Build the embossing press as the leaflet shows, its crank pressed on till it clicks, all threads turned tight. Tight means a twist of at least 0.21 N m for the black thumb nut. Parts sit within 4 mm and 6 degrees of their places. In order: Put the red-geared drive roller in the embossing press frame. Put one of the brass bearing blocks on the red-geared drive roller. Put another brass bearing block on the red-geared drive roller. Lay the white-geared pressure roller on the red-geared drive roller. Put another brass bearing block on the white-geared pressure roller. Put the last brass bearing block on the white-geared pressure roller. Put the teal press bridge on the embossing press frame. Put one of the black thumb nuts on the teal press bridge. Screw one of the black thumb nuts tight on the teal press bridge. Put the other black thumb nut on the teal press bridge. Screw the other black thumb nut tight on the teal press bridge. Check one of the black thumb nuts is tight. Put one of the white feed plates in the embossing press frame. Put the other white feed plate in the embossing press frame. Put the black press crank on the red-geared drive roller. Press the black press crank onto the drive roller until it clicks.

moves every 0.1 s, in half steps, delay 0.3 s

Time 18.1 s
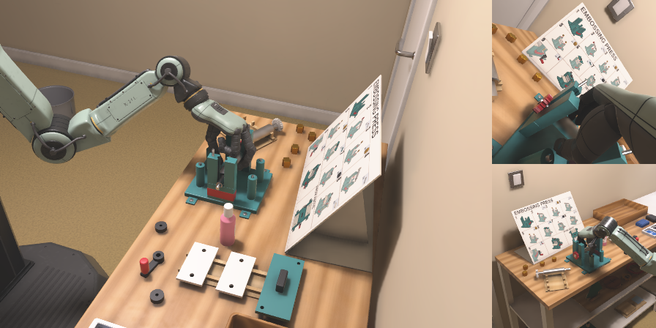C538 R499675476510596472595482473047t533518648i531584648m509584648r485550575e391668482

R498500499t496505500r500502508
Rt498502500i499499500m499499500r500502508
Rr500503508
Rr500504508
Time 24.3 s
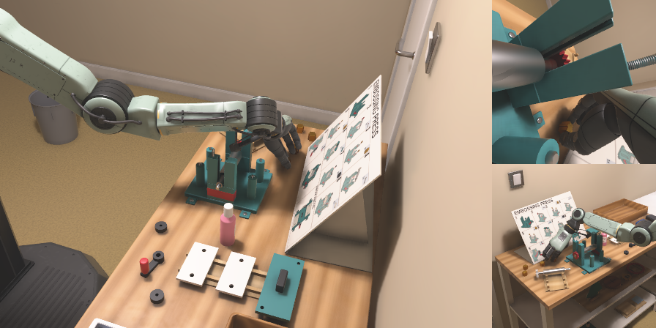C538 R538688500550587502495500600026t528537649i528575651m506588650r484589645e430636471

Rt500512496
Rt502515496i500493498
hold
R500498500
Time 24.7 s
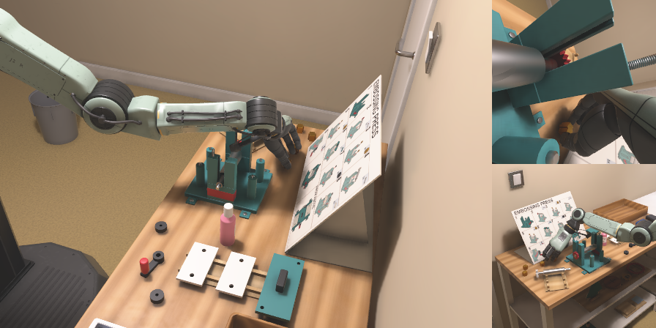C538 R538688500550587502495500600025t526536649i527573650m506588650r484589645e430636471

R500494500
R498482499
R496468500502502501500
R486446496500504500500
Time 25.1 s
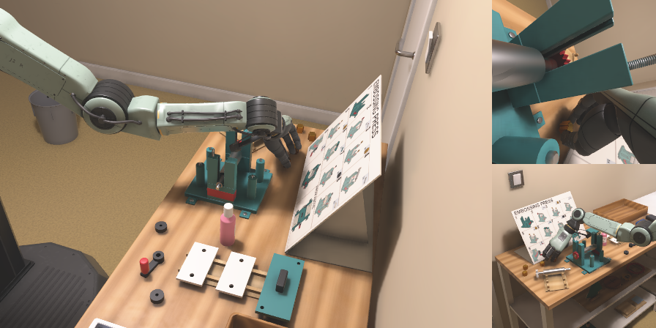C538 R538688500550587502495500600023t527540648i527575650m506588650r484589645e430636471

R476428494500506500500
R465424491500510500500
R457428488500514500500
R455430487500514500500
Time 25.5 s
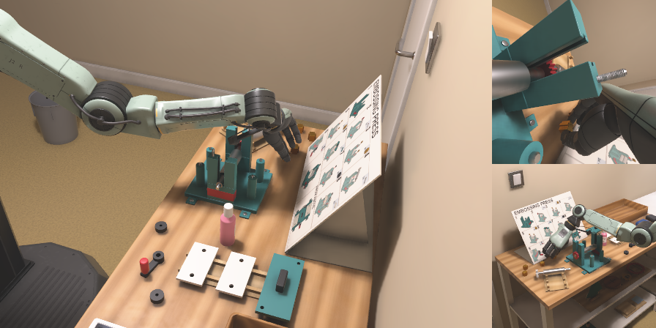C538 R537681500550587502496500600023t527540648i527576650m506588650r484589645e429638471

R449426487499514502500
R444422485499518502500
R435424483502520501500
R426432479502522501500
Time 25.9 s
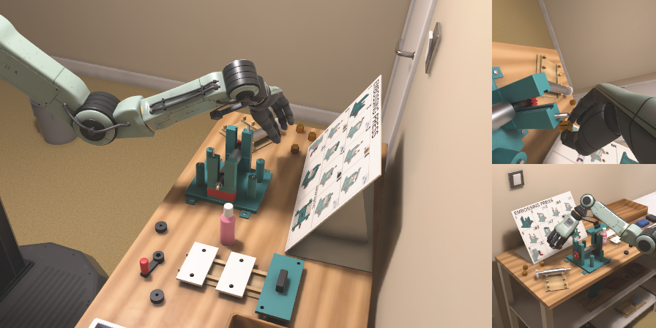C538 R528664497551586497505500600023t527540648i527576650m506588650r484589645e423645471

R428456480499522502500
R442490484499518502500
R463518489499512502500
R483530495499506502500
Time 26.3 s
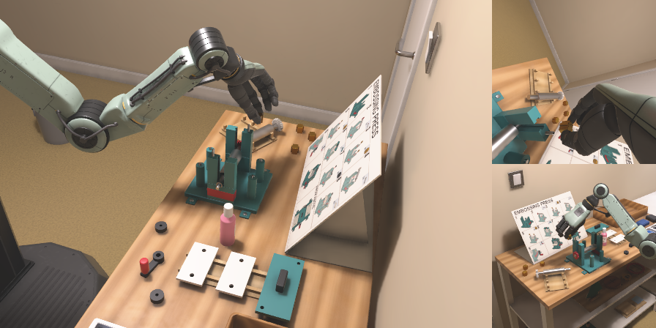C538 R514648493550586491520499598023t527540648i527576650m506588650r484589645e417650470

R494526498
R498516499
R498506499
hold
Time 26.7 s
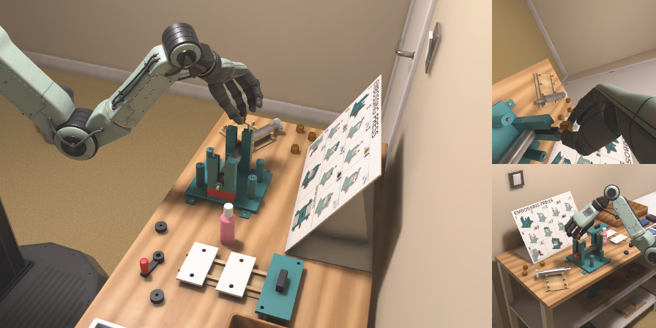C538 R505649491548586485529500596023t527540648i527576650m506588650r484589645e410656471

R500500500
hold
hold
hold
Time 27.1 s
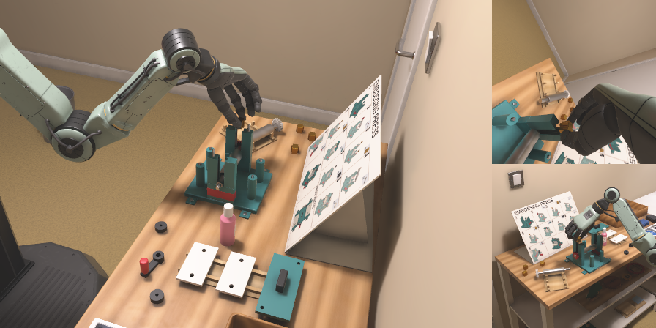C538 R505652490548586485529500596023t527540648i527576650m506588650r484589645e409657471

hold
R501500498503500499500
R499504497508498497500
R498508495510498496500
R499508497508498497500
R500510500
R500512500
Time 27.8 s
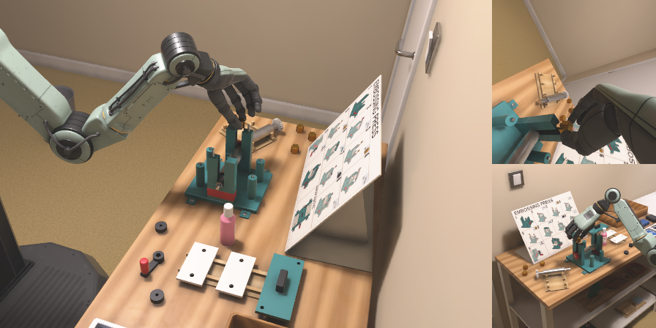C538 R505652490549586489528496596023t527540648i527576650m506588650r484589645e408658470

R500516500
R500522500t500498501i500497499
R500528500t500496502i499495499
R500532500t499495502i499492498
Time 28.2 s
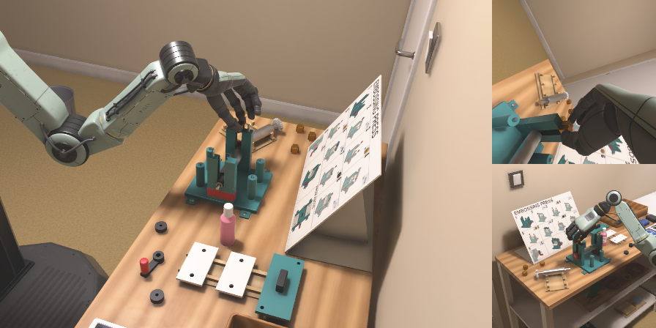C538 R505655490550586491528494596023t527540648i528576650m506588650r484589645e406659469

R500534500t499498501i499491498
R499532497t500502500i500491498
R500530496t500503499i500491498
R500522496t501505498i501492498
